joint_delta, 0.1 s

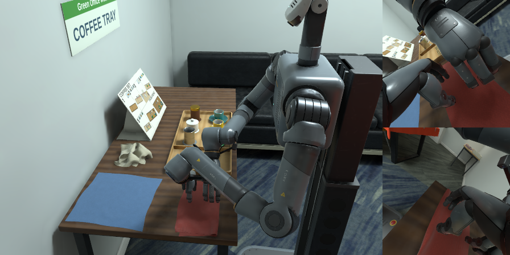R joints 25 28 -66 118 45 -63 -15, 328 98 60, -4 0 -100, -3 100 0, 48, tips 17 14 124, 26 79 125, 6 79 125, -15 79 121. L joints 7 34 -26 116 64 -81 -48, 423 111 61, -5 0 -100, -3 100 0, 48, tips 17 -14 123, 27 -79 125, 6 -79 125, -15 -79 121. Torso joints 731. Base. Camera 260 1018 868, 15 -86 -49, -99 -16 -2

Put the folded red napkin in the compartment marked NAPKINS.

R493489486471489524488499t500500500i500499501m500500500r500500500 L500489481474488520484501t500500500i500500500m500500500r500500500 B500500500
